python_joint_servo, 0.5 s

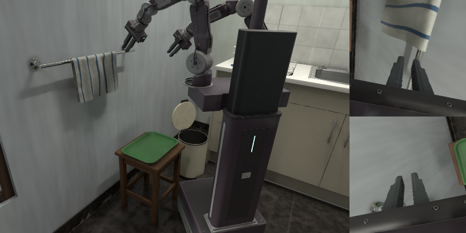R joints -51 26 90 -20 23 -58, 448 233 1040, 52 43 -73, -62 -39 -68, 17. L joints 48 1 114 8 27 -99, 370 506 1078, 46 42 -78, 55 56 62, 17. Torso joints 605. Camera -995 601 1296, 87 -25 -41, -25 -97 5
right.servo_j([-0.884, 0.457, 1.571, -0.344, 0.397, -1.016])
right.gripper.move(0.017)
left.servo_j([0.833, 0.014, 1.987, 0.133, 0.470, -1.722])
left.gripper.move(0.017)
torso.move(0.605)

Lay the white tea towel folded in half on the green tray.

right.servo_j([-0.904, 0.579, 1.457, -0.246, 0.332, -1.258])
left.servo_j([0.956, 0.069, 1.851, 0.235, 0.526, -1.904])
